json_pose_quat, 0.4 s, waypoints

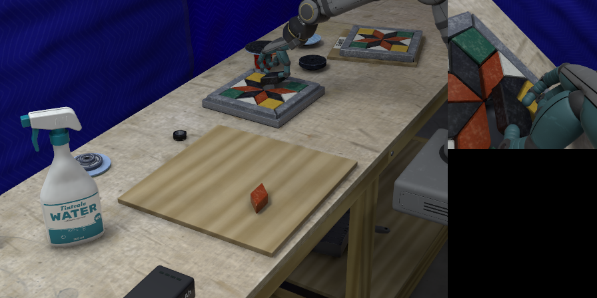R 580 -6 57, 0 4 -100, 100 -6 0, 17, tips 14 18 91, 14 58 92, 5 37 53. Base. Camera -273 1466 802, 50 -72 -49, -83 -55 -4
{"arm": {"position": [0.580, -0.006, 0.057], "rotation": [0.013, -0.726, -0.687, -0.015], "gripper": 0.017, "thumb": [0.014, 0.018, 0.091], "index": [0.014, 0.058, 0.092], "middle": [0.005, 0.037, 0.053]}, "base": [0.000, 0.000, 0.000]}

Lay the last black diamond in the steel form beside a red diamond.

{"arm": {"position": [0.574, -0.014, 0.055], "rotation": [0.013, -0.722, -0.692, -0.012], "gripper": 0.002, "thumb": [0.014, 0.026, 0.088], "index": [0.015, 0.049, 0.089]}}
